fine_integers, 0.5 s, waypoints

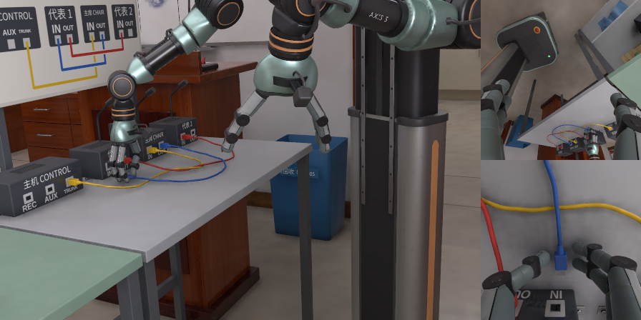R 312 -527 797, 3 -3 -100, 83 56 0, 28, tips 0 -23 145, 12 22 146, -12 22 146. L 316 157 999, -7 -36 -93, 93 -36 7, 126, tips 0 75 145, 12 -74 147, -12 -74 147. Base. Camera 792 827 1194, -50 -82 -26, -84 53 -6
31180,-52656,79706,14553,27368,-264,2836,0,-2337,14530,1151,2189,14640,-1151,2229,14642,31581,15676,99921,23635,15950,-3865,12610,0,7514,14545,1151,-7409,14653,-1152,-7408,14653,0,0,0

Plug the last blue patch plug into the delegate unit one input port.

31182,-52634,79405,14536,27397,-301,1218,0,-1424,14530,1151,1463,14627,-1152,1301,14645,31594,15676,99911,23626,15943,-3868,12610,0,7515,14544,1152,-7410,14652,-1152,-7410,14652,5,-13,-1
